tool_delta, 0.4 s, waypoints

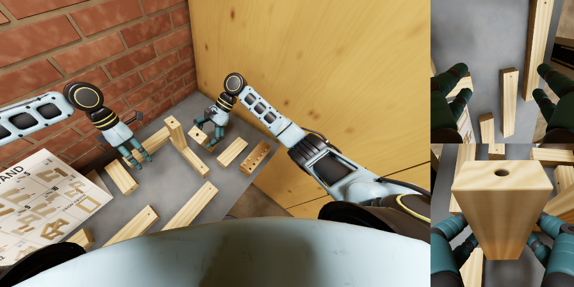R -43 482 311, -51 73 -46, -74 -8 67, 56, tips 19 -36 130, 19 36 131, -19 36 131, -19 -36 131. L -261 457 225, 25 93 -26, 67 -36 -65, 84, tips 19 50 131, 19 -50 131, -19 -49 131, -19 50 131. Base. Camera 1450, 0 86 51, 100 0 0

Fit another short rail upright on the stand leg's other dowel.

R535472529497535511486t500524494i500461487m500460486r500538487 L500501501499500500501t500500500i500500500m500500500r500500500 B500500500
